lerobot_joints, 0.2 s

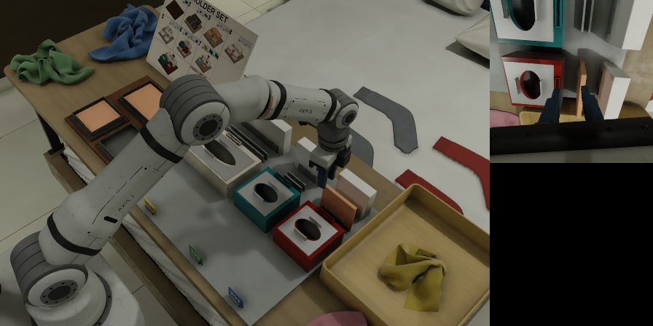R joints 10 48 74 -5 60 -107, 698 -124 163, -4 -6 -100, 98 16 -5, 28. Torso joints 537. Camera 32 -579 1145, 43 49 -76, 76 -66 0
{"j1.pos": 9.6, "j2.pos": 47.7, "j3.pos": 73.9, "j4.pos": -4.6, "j5.pos": 60.3, "j6.pos": -106.9, "grip.pos": 26, "t1.pos": 536.6}

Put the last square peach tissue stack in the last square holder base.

{"j1.pos": 13.1, "j2.pos": 50.6, "j3.pos": 68.7, "j4.pos": -1.0, "j5.pos": 60.9, "j6.pos": -104.6, "grip.pos": 26, "t1.pos": 536.5}
